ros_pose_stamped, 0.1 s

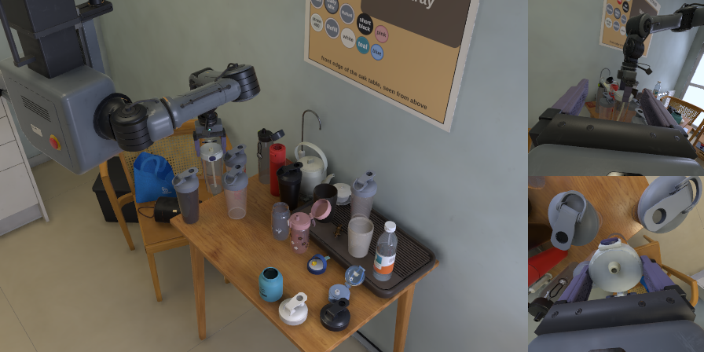R 452 -81 252, 0 0 -100, -77 63 0, 84. L 311 147 354, 70 -69 17, -70 -71 0, 94. Base. Camera -643 -1297 1410, 59 52 -62, 65 -76 -2
right_pose: {position: {x: 0.4520, y: -0.0813, z: 0.2519}, orientation: {x: 0.428, y: -0.904, z: 0.001, w: 0.003}}
right_gripper: {position: 0.0839}
left_pose: {position: {x: 0.3114, y: 0.1471, z: 0.3539}, orientation: {x: 0.595, y: -0.246, z: 0.708, w: 0.291}}
left_gripper: {position: 0.0939}
base: {forward: 0.0000, left: 0.0000, turn_left: 0.000}

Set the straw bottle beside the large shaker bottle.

right_pose: {position: {x: 0.4527, y: -0.0832, z: 0.2302}, orientation: {x: 0.422, y: -0.907, z: 0.000, w: 0.001}}
right_gripper: {position: 0.0739}
left_pose: {position: {x: 0.3113, y: 0.1470, z: 0.3537}, orientation: {x: 0.595, y: -0.246, z: 0.708, w: 0.291}}
